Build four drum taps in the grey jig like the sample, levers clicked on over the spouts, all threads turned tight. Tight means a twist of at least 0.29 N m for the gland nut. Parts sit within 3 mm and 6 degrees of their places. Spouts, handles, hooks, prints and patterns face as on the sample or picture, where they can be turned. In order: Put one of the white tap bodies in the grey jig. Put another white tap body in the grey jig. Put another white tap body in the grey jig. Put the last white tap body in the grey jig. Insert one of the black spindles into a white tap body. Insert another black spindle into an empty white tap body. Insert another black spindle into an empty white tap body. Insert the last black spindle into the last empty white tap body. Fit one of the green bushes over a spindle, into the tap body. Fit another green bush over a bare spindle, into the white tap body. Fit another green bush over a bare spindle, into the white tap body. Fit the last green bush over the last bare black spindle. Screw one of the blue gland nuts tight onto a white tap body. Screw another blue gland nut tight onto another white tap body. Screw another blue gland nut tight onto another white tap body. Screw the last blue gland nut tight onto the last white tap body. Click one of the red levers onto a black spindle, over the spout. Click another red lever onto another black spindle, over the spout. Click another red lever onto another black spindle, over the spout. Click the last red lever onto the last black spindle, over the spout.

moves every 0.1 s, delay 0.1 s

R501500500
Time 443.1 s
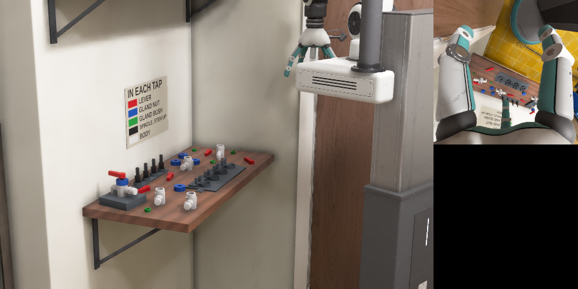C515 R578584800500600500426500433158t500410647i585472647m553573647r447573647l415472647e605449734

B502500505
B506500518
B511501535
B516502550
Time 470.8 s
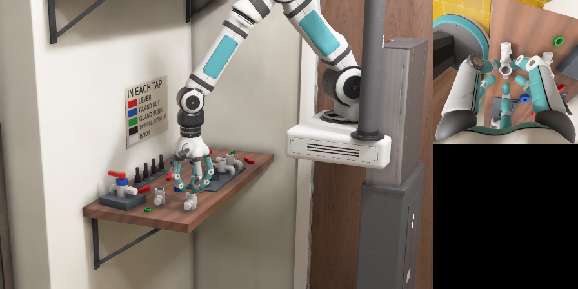C515 R478652704500600500458499591041t500472647i526491647m517523647r483523647l473491647e541510718

R501499501
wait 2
R502500501
R502503500500501500500
R501507500
R501509500500501500500
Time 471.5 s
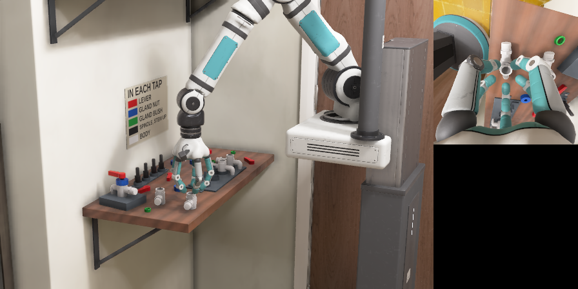C515 R478653704500600500459500591041t500472647i526491647m517523647r483523647l473491647e541510718

R501510501
R501508501
R501505500
R501502500
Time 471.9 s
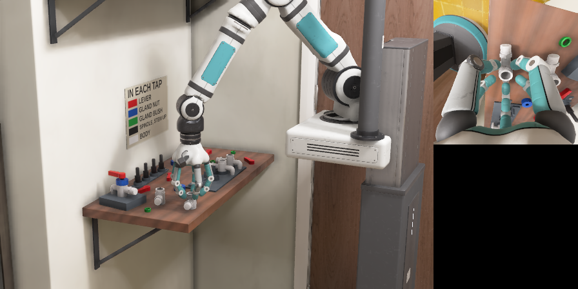C515 R478657704500600501459500591041t500472647i526491647m517523647r483523647l473491647e538512717

hold
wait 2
Rt500504500i497501500m497496500r502496500l503501500
R502500500t500505500i495502500m496495500r503495500l505502500
Rt500505500
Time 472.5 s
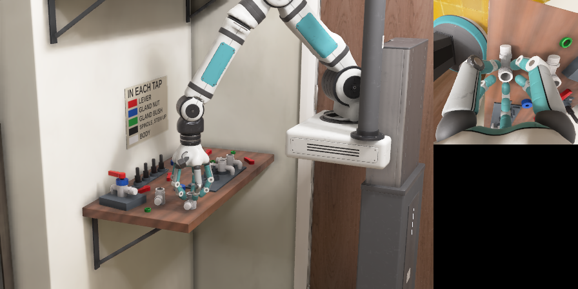C515 R478658704500600501459500591038t500473647i525491647m516522647r484522647l474491647e537513717

Rt500505500i495502500m496495500r504495500l505502500
Rt500505500i495502500m496495500r504495500l505502500
Rt500505500i495502500m496495500r504495500l505501500
Rt500505500i495502500m496495499r504495499l505502500
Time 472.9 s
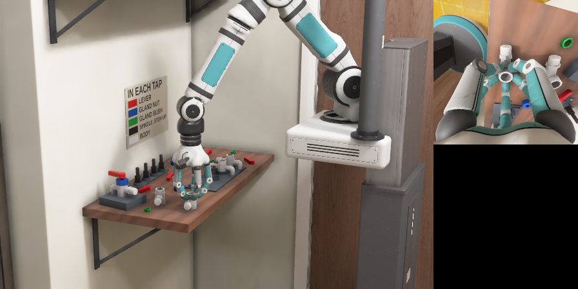C515 R478658704500600501459500591025t500479647i520494647m512516648r488516647l480494647e537513717

Rt500500499i499500500m499499499r501499499l505502500
R501498501t500504498i495502498m496495497r504495497l504501498
R501496502500501500500t500507496i491503495m493491494r506491495l508503495
R502488507500509500500t500511495i486504492m491487492r509488492l512504492
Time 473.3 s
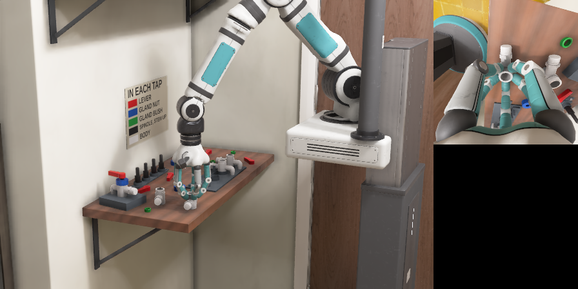C515 R478657704500600501459500591023t500480647i519494648m511515648r489515647l482494647e538513717

R504481514500518500500t500510495
R506479524500527500500r508489493
R508482532500535500500l511504494
R508487537500540500500
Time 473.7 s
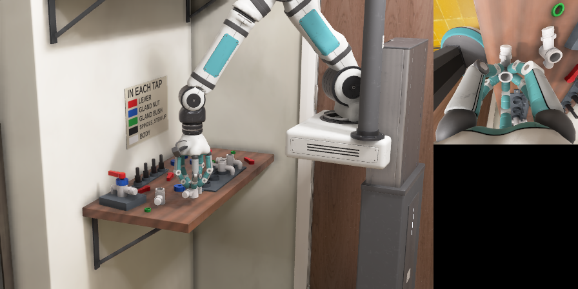C515 R480650712500600500489500599021t500481647i518494647m510514647r490515647l482494646e542509720

R509492539500543500500
R509495540501544500500
R509498540501543500500
R509499539501542501500
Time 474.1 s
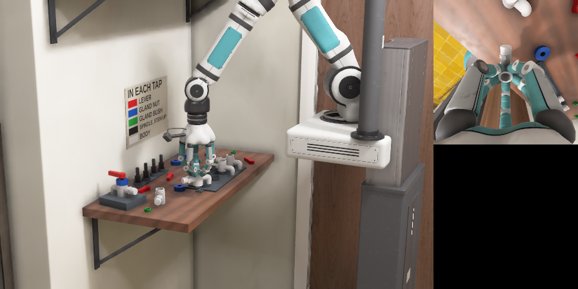C515 R483647729501600500551500586021t500481647i518494647m510514647r490515647l482494646e546506728

R509501539500541501500
R509502537500537500500
R508504533501532500500
R506505525501523500500
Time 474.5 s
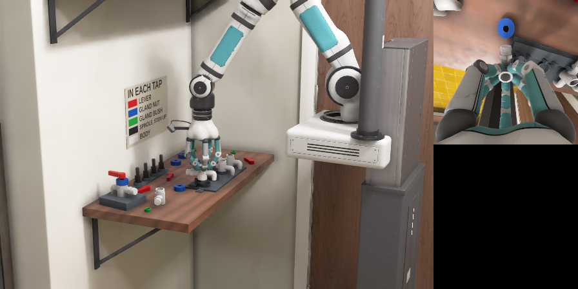C515 R486648745500600500590500544021t500481647i518494647m510514647r490515647l482494646e548505735

R504505517500516500500
R503503510500509500500
R502501505501504500500
R501500502
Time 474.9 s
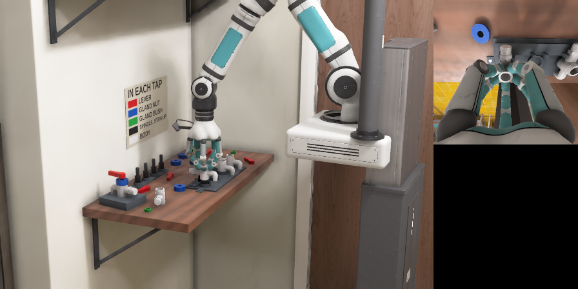C515 R487651751500600500597500524021t500481647i518494647m510514647r490515647l482494646e547506739

hold
hold
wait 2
R502500501
R502502501
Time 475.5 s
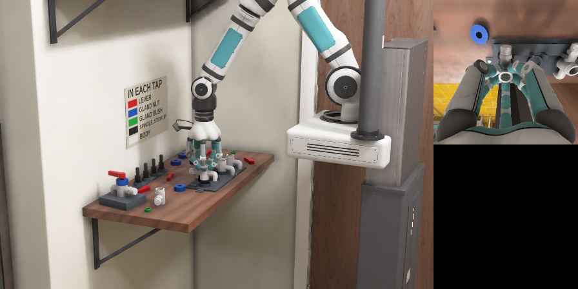C515 R487651752500600501597500523021t500481647i518494647m510514647r490515647l482494646e547506739

R502505501
R502508501
R502508501
R501507500
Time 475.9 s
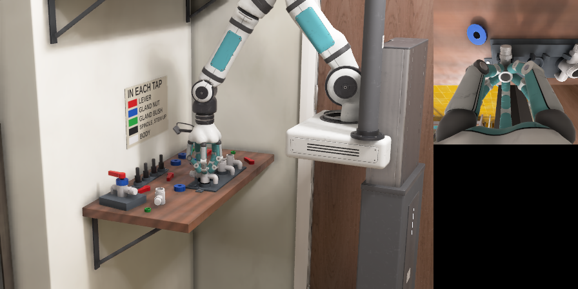C515 R488654752501600501597499523021t500481647i518494647m510514647r490515647l482494646e545507739

R501505500
R501504500
hold
hold
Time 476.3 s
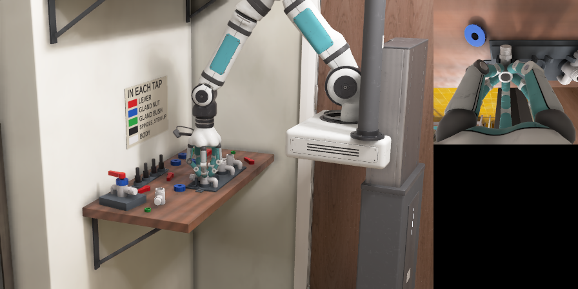C515 R488656752500600501597499523021t500481647i518494647m510514647r490515647l482494646e543509740

hold
R502500501t500505498i493501497m496494497r503494497l505502497
Rt500499500i499500500m500499500r500499500l501500500
R501500500i501500500m500501500r500501500l499500500
R501500500m500501500r500501500
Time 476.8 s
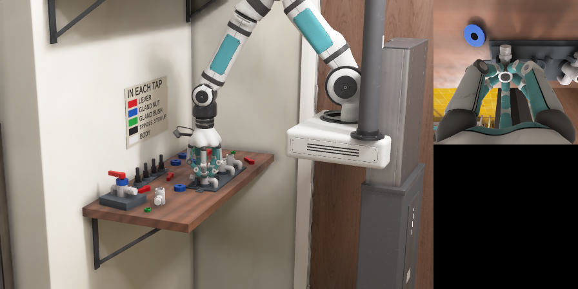C515 R488656752500600501597500523023t500480647i519494647m511515648r489515647l481494647e543509740

Rt500500499i501500499m501501499l499500499
Rt500499500r499501500
Rt500495500i505498500m503504500r497504500l495498500
Rt500490500i508497500m506508499r494508499l492497500
Rt500493500i507498500m505507500r493509499l493498501
Rt500497500i504499500m503504500r495506500
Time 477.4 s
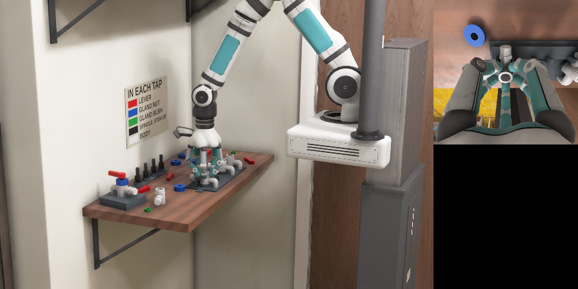C515 R488657752500600501597499523032t500475647i523493647m514519647r487519647l477492646e543509740

Rr499502500l499500500
R501497501r501499500
R500494500500498500500
R498488496500494500500
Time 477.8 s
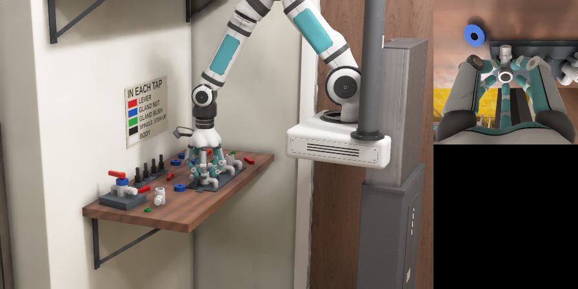C515 R488656752500600501597499523042t500472647i527491647m517523647r483524646l474491646e543509740

R494483491500488500500
R487483484500478500500
R481486478499470500500
R478491474499464500500
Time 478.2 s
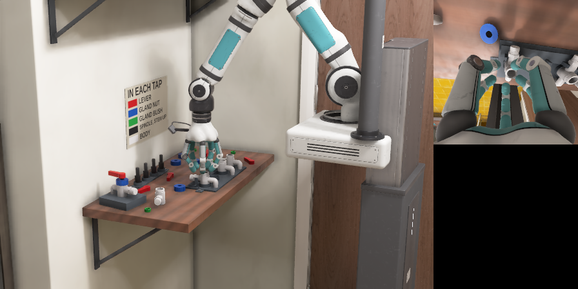C515 R484651748500600501591499541041t500472647i527492647m517523647r483523646l474491646e545507737

R477494472500461500500
R478496473500460500500
R478498474499459500500
R479499474499459500500
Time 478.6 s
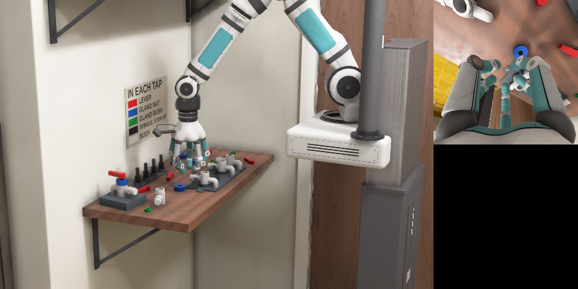C515 R474648736500600501554499584041t500472647i527492647m517523647r483523646l474491646e542509732

R479500474500459500500
R478501474500460500500
R478502474499462500500
R480503476499467500500
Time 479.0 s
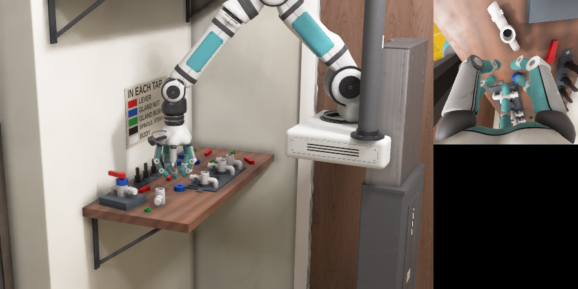C515 R464648725501600501496499600041t500472647i527492647m517523647r483523646l474491646e536513727

R483503479499472501500
R488504484500480501500
R492504489500487500500
R495503495500492500500
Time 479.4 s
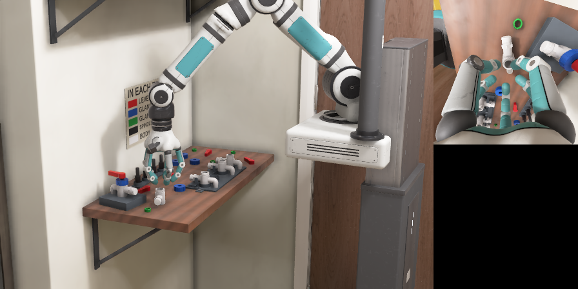C515 R456650715500600501456499590041t500472647i527492647m517523647r483523646l474491646e531518723

R498502498
R501500499499499501500
R501499500
R501498501500500500500
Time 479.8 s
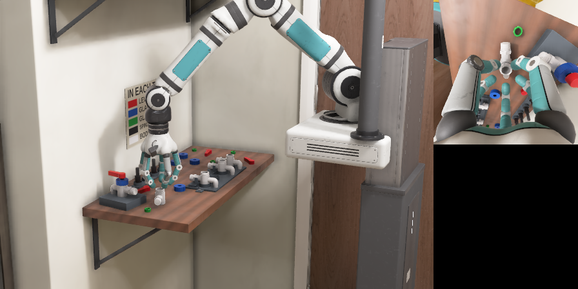C515 R455652713500600501449500586041t500472647i527492647m517523647r483523646l474491646e529519722

hold
hold
R501500500
R501503500500499500500
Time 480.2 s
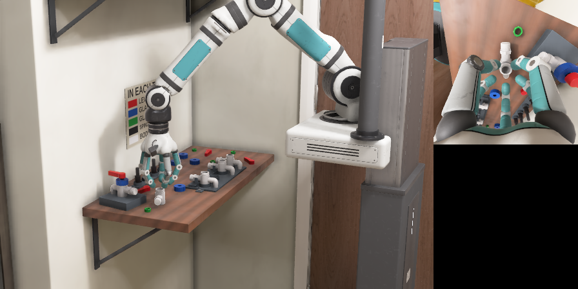C515 R455651714500600501449500586041t500472647i527492647m517523647r483523646l474491646e529520722

R501507501
R502510501500499500500
R502510501
R502508500
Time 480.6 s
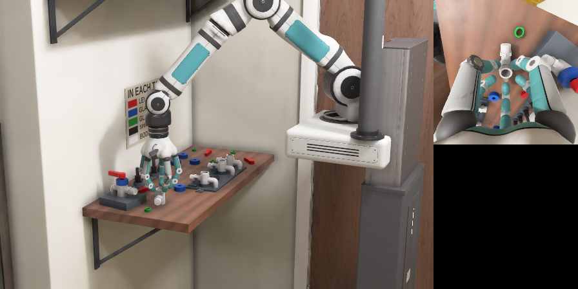C515 R455655714501600501448500585041t500472647i527492647m517523647r483523646l474491646e528521722

R501505500
hold
R501500501
hold
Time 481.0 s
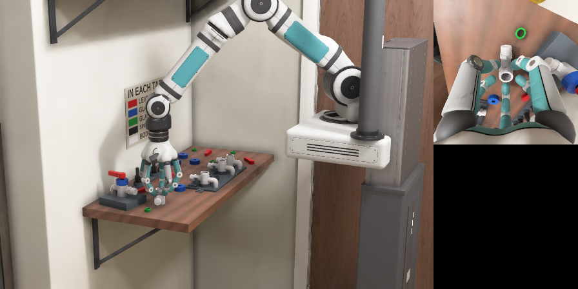C515 R455657714501600501448500585041t500472647i527492647m517523647r483523646l474491646e526523721

hold
R501500500t500502500i498500500m498498500l501500500
Rt500506500i495501500m497495500r502497500l504501500
Rm497495500
Rt500506500i495502500m496495500r502497501l504501501
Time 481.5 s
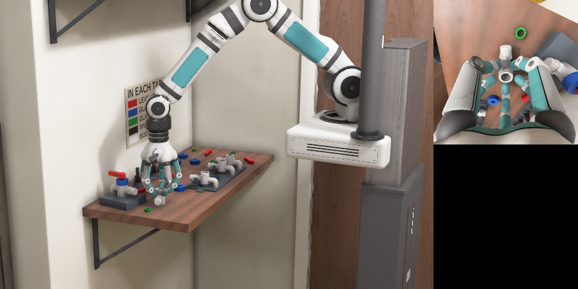C515 R455658714501600501448500585036t500475647i524492647m515520647r484522646l475492646e526523721

Rt500506500i495502500m496495500r502497501l504502501
Rt500505500i495502500m496495500r503496500l505502500
Rt500506500i495502500m496495500r503495500l506502500
Rt500500499i495502499m499499499r504495499l506502499
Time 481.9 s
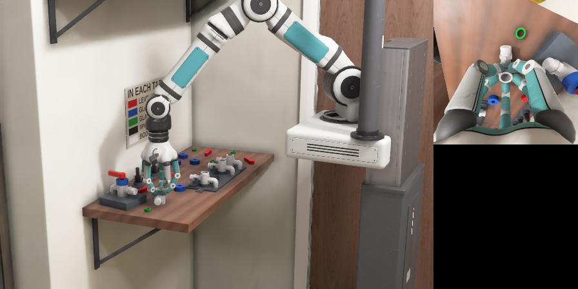C515 R455658714501600501448500585025t500481647i519494647m511516648r487518647l480494647e526523721

R502498501t500500499i499500499r503495499l501500499
R502496501t500505497i495501497m496493496r503496497l505502497
R503486503500505501500t500509497i491503495m493489495r505494496l509503495
R505477506500511501500t500512495i486505493m490486492r507490493l513505493
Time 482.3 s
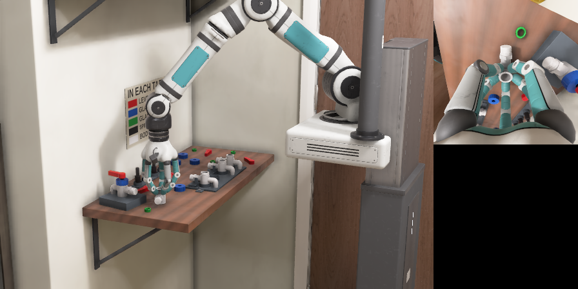C515 R455657714501600501449500586023t500481647i518494647m511515647r488516647l482494647e527522722

R510471513500518500500
R516471520500524500500i487503493l513504493
R521476528500530500500
R526484534500534500500
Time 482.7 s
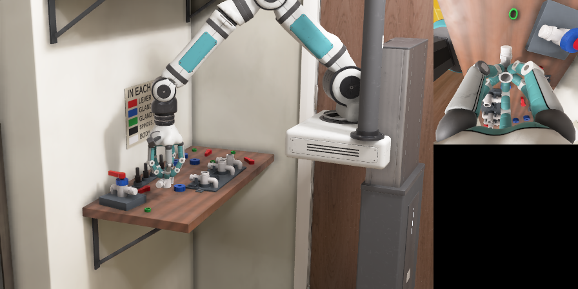C515 R460645720500600501476499597021t500482647i517495646m510515647r489516646l482494647e534515724

R529491539500536500500
R531496541500538500500
R531498542500540500500
R531499542500540500500
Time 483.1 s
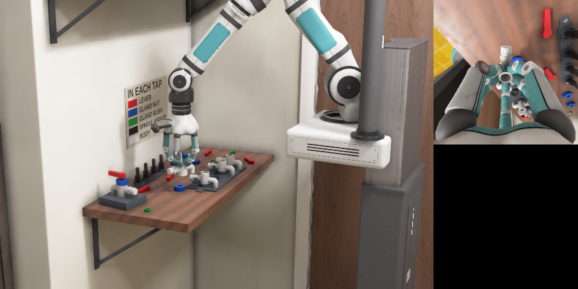C515 R472642737500600500531500595021t500482647i517495646m510515647r489516646l482494647e543508731

R531499542500539500500
R531500541501538500500
R530502539501535500500
R528505536501531500500
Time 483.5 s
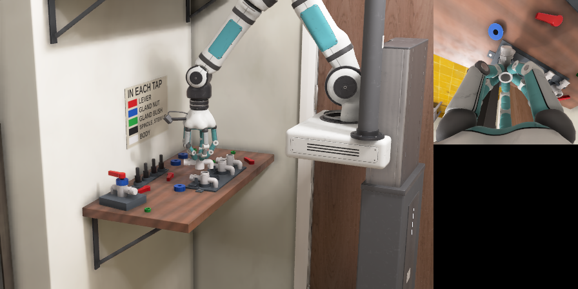C515 R485642755500600500578500562021t500482647i517495646m510515647r489516646l482494647e550504738

R524510531500526499500
R518513524500521500500i487502494m492487492l512505493
R512514515501515500500
R508512508501509500500
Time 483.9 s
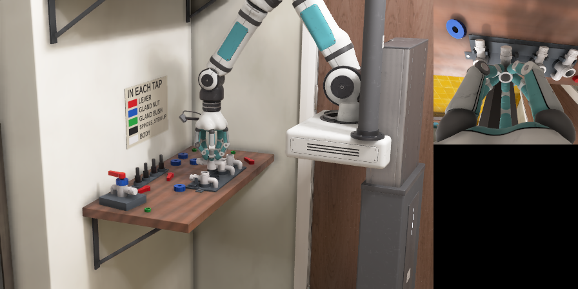C515 R493647767500600500596500530021t500482647i517495647m511515647r489516646l482494647e552504744

R504508504500505500500
R502504502500503500500
hold
hold
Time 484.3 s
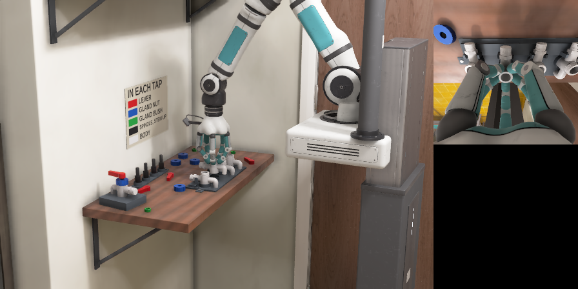C515 R495651769500600500597500522021t500482647i517494647m511515647r489516646l482494646e550505746

hold
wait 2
R501501501
R500503501
R500505501
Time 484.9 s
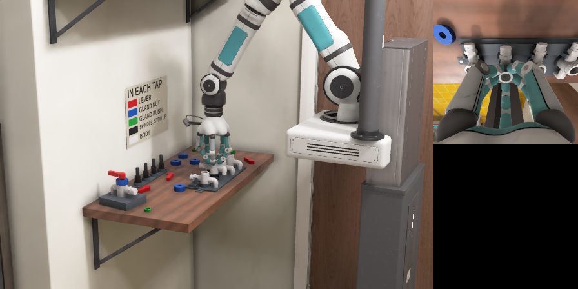C515 R495651769500600500597500523021t500482647i517494647m511515647r489516646l482494646e550506746

R501507501
R502508501
R501507501
R501505500
